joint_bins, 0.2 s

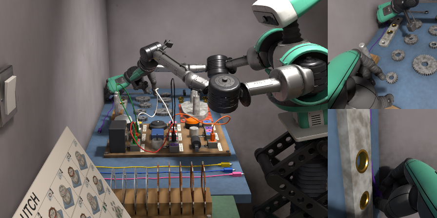R joints 74 38 -51 55 39 -43 -31, 772 -405 7, 37 -57 -74, 84 54 0, 0, tips 15 36 124, 16 59 124, 6 43 67, -10 41 60, -21 40 54. L joints 93 22 -67 76 91 -67 13, 579 -59 132, -26 -26 -93, -71 70 0, 16, tips 15 -24 125, 15 -68 125, 6 -43 74, -10 -40 66, -21 -39 60. Torso joints 191. Base. Camera 512 1677 591, 1 -96 -29, -100 0 -2

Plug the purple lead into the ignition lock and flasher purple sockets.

128 128 128 128 128 128 128 0 128 128 128 128 128 128 128 128 126 128 129 127 128 128 127 128 128 128 128 128 128 128 44 128 128 128 128 128 128 128 128 128 128 128 128 128 128 128 128 128 128 128
